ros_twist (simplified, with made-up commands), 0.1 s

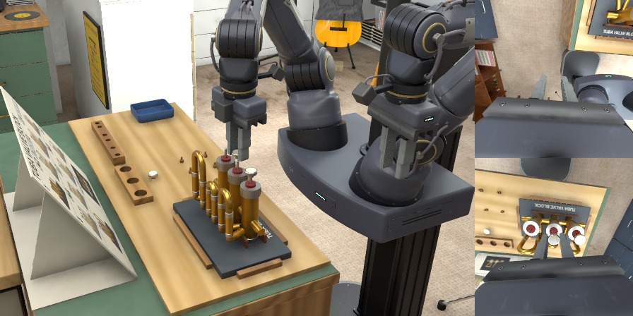R 422 115 1059, 0 0 -100, -20 98 0, 23. L 267 377 1124, -1 0 -100, 0 -100 0, 29. Base. Camera 856 996 1583, -39 -79 -48, -90 44 1

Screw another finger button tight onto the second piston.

right_twist: {linear: {x: 0.000, y: 0.002, z: -0.016}, angular: {x: 0.00, y: 0.00, z: 0.00}}
right_gripper: {position: 0.017}
left_twist: {linear: {x: 0.000, y: 0.000, z: 0.000}, angular: {x: 0.00, y: 0.00, z: 0.00}}
left_gripper: {position: 0.029}
cmd_vel: {linear: {x: 0.000, y: 0.000}, angular: {z: 0.00}}
